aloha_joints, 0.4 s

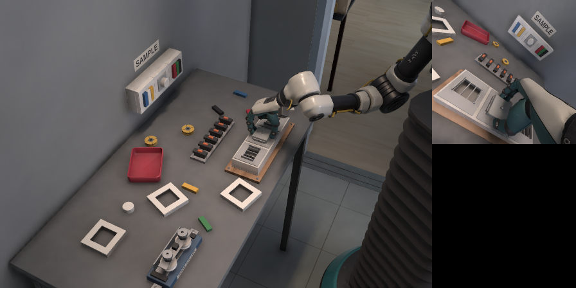R joints 1 18 107 -12 -86 54, 415 -394 66, 0 0 -100, 61 -79 0, 44, tips 15 15 125, 24 74 126, 6 74 126, -10 43 56, -21 42 51. Torso joints 440. Base. Camera 1017 541 1042, -31 -66 -68, -90 43 0
[0.018, 0.311, 1.876, -0.209, -1.503, 0.945, 0.46, 0.015, 0.015, 0.125, 0.024, 0.074, 0.126, 0.006, 0.074, 0.126, -0.010, 0.043, 0.056, -0.021, 0.042, 0.051, 0.440, 0.000, 0.000, 0.000]

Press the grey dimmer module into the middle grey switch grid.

[0.019, 0.313, 1.875, -0.205, -1.504, 0.946, 0.67, 0.015, 0.006, 0.124, 0.024, 0.085, 0.126, 0.007, 0.086, 0.126, -0.010, 0.041, 0.059, -0.021, 0.041, 0.053, 0.440, 0.000, 0.000, 0.000]
